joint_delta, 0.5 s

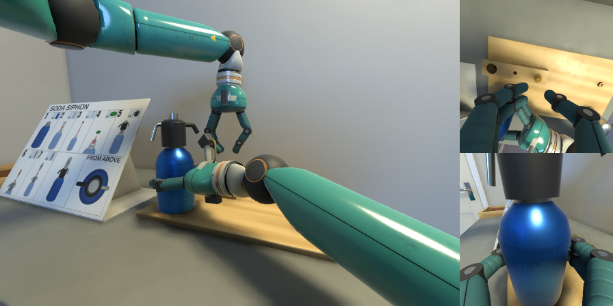R joints 67 0 -41 72 64 -27 57, 512 312 79, 26 95 -17, 96 -27 1, 69, tips 0 -44 145, 12 42 145, -12 42 146. L joints 110 55 -76 67 -82 94 -45, 615 224 142, -1 1 -100, 16 -99 -1, 25, tips 0 21 145, 12 -21 146, -12 -21 146. Torso joints 423. Base. Head 23 8. Camera 187 36 196, 91 39 -15, 39 -92 0

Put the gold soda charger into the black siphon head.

R500501500500501500500485t500532493i500475495m500475496 L473485489497485463638503t500502501i500499500m500499500 E499500
